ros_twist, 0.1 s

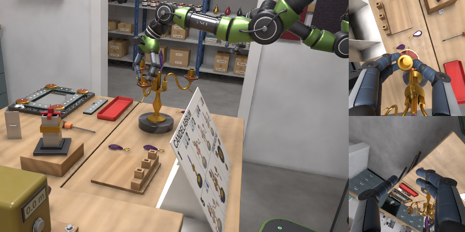R 565 -139 315, 41 2 -91, -80 49 -35, 38, tips 0 -28 146, 12 27 146, -12 27 146. L 688 373 253, -15 34 -93, 98 -8 -19, 23, tips 0 20 146, 12 -21 147, -12 -19 147. Base. Camera 30 1324 602, 44 -81 -39, -86 -51 9

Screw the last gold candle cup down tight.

right_twist: {linear: {x: 0.000, y: 0.000, z: 0.000}, angular: {x: 0.00, y: 0.00, z: 0.00}}
right_gripper: {position: 0.038}
right_thumb: {thumb_x: 0.000, thumb_y: 0.000, thumb_z: 0.000}
right_index: {index_x: 0.000, index_y: 0.000, index_z: 0.000}
right_middle: {middle_x: 0.000, middle_y: 0.000, middle_z: 0.000}
left_twist: {linear: {x: -0.008, y: -0.009, z: 0.000}, angular: {x: -0.02, y: -0.08, z: -2.04}}
left_gripper: {position: 0.007}
left_thumb: {thumb_x: 0.000, thumb_y: -0.039, thumb_z: -0.019}
left_index: {index_x: 0.000, index_y: 0.022, index_z: -0.010}
left_middle: {middle_x: 0.000, middle_y: 0.024, middle_z: -0.010}
cmd_vel: {linear: {x: 0.000, y: 0.000}, angular: {z: 0.00}}
